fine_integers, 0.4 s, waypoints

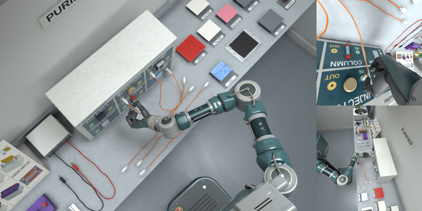R 639 3 201, 100 -3 -7, -4 60 -80, 10, tips 18 29 106, 18 65 108, 7 44 73, -10 40 64, -22 39 58. Base. Camera 292 161 1483, 20 -19 -96, -65 -76 1
63907,341,20099,-7322,15271,-7226,1049,1797,2874,10628,1780,6489,10793,652,4356,7328,-1003,4040,6384,-2196,3936,5753,0,0,0

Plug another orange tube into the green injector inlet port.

63468,473,20117,-7559,14166,-6782,1022,1780,2832,10617,1764,6502,10781,652,4345,7371,-1002,4035,6513,-2096,3936,5953,9,4,2
